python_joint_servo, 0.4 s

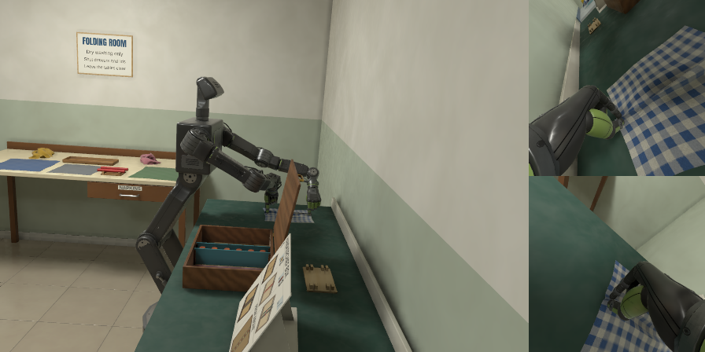R joints 61 -3 -94 74 77 -46 -25, 355 201 23, 0 0 -100, -14 99 0, 0, tips 15 29 124, 18 43 123, 6 45 63, -10 43 56, -22 42 51. L joints 58 24 -49 34 90 -75 -88, 584 231 19, -1 0 -100, -13 99 0, 0, tips 16 -41 123, 16 -56 124, 6 -45 62, -10 -43 56, -22 -42 51. Torso joints 474. Base. Camera 567 -2193 777, -10 97 -23, 99 11 6
right.servo_j([1.062, -0.054, -1.636, 1.289, 1.336, -0.800, -0.429])
right.gripper.move(0.000)
right.move_thumb(0.015, 0.029, 0.124)
right.move_index(0.018, 0.043, 0.123)
right.move_middle(0.006, 0.045, 0.063)
right.move_ring(-0.010, 0.043, 0.056)
right.move_little(-0.022, 0.042, 0.051)
left.servo_j([1.005, 0.414, -0.855, 0.591, 1.572, -1.308, -1.536])
left.gripper.move(0.000)
left.move_thumb(0.016, -0.041, 0.123)
left.move_index(0.016, -0.056, 0.124)
left.move_middle(0.006, -0.045, 0.062)
left.move_ring(-0.010, -0.043, 0.056)
left.move_little(-0.022, -0.042, 0.051)
torso.move(0.474)
base.move(0.000, 0.000, 0.000)

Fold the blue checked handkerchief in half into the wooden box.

right.servo_j([1.121, -0.028, -1.602, 1.388, 1.332, -0.860, -0.350])
right.move_thumb(0.016, 0.042, 0.120)
right.move_index(0.019, 0.035, 0.119)
right.move_ring(-0.011, 0.042, 0.056)
left.servo_j([0.987, 0.506, -0.839, 0.828, 1.560, -1.328, -1.393])
left.move_thumb(0.017, -0.048, 0.120)
left.move_index(0.017, -0.049, 0.121)
left.move_middle(0.006, -0.044, 0.063)
left.move_ring(-0.011, -0.042, 0.056)
